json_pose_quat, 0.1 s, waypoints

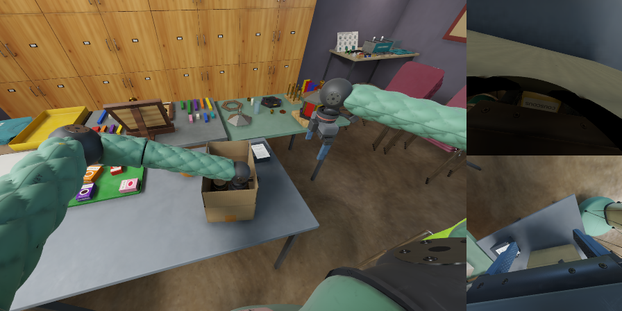R 541 -489 313, 0 0 -100, -96 27 0, 110. L 570 -195 27, 1 -1 -100, -96 27 -1, 69. Base. Camera 141 -33 750, 69 -22 -68, -31 -95 0
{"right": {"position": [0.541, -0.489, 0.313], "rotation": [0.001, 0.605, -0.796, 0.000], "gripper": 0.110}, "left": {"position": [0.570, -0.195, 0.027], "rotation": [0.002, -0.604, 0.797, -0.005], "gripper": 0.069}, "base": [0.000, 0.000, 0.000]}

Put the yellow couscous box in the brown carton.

{"left": {"position": [0.570, -0.196, 0.028], "rotation": [0.001, -0.604, 0.797, -0.006], "gripper": 0.084}, "base": [0.000, 0.000, 0.001]}
